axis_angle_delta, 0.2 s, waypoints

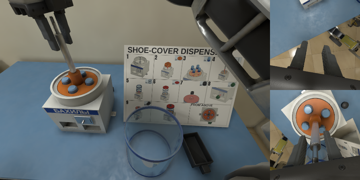R 488 44 320, 0 1 -100, 73 -69 0, 34. L 340 218 332, 8 -15 -98, -89 -45 0, 30. Base. Head -20 44. Camera 117 -28 457, 67 -25 -70, -34 -94 0

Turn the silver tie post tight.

right position: 0.0 0.0 0.0; rotation: -0.69 0.72 -0.09 0.6
base: 0.0 0.0 0.0
